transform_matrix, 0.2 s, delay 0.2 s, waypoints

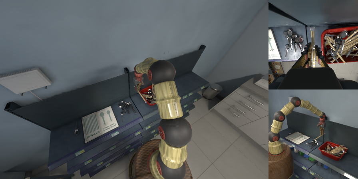R 681 7 217, 0 1 -100, 28 -96 -1, 12. Base. Camera 58 175 957, 65 -13 -75, -20 -98 0
matrix: 0.961 0.278 0.001 0.681 0.278 -0.961 0.008 0.007 0.003 -0.008 -1.000 0.217; gripper: 0.012
base: 0.000 0.000 0.000

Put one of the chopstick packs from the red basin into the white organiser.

matrix: 0.963 0.270 -0.001 0.646 0.270 -0.963 0.018 0.130 0.004 -0.018 -1.000 0.196; gripper: 0.000
base: 0.000 -0.001 0.000
